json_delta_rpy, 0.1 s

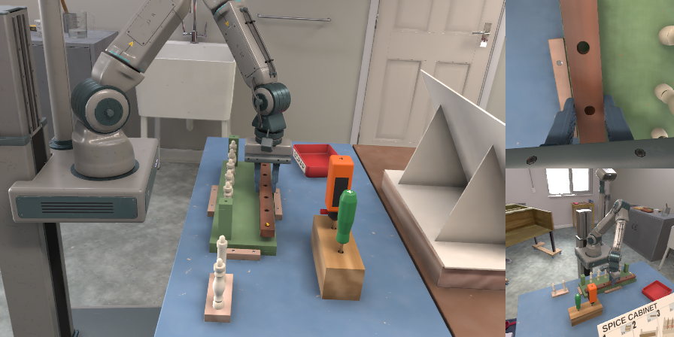R 460 -68 52, 0 0 -100, -100 9 0, 30. Base. Camera 310 -1101 563, 10 91 -41, 99 -9 5

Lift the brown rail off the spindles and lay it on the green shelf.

{"arm": {"position": {"x": -0.6, "y": -0.1, "z": -3.9}, "grip": 0.17}}
